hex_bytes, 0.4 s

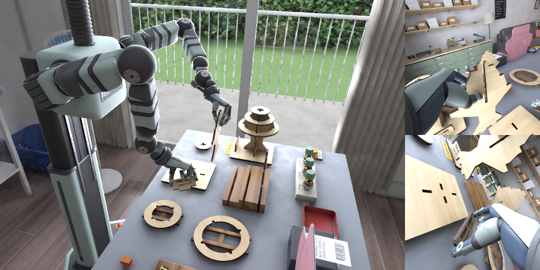R -54 657 793, 14 99 -9, 97 -12 19, 54, tips 12 -7 104, 13 82 106, 6 37 56, -8 35 49. L 72 516 958, -13 76 -63, -93 14 35, 1, tips 14 -31 104, 19 -46 106, 4 -44 104, -10 -41 102. Base. Camera 710, 1 51 86, 100 -1 0

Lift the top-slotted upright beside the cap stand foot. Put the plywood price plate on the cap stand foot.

8BD7D2799797B249B281B800800800800800800800800800800800800800800800800800800FF8800800800800800800800800800800800800800800800
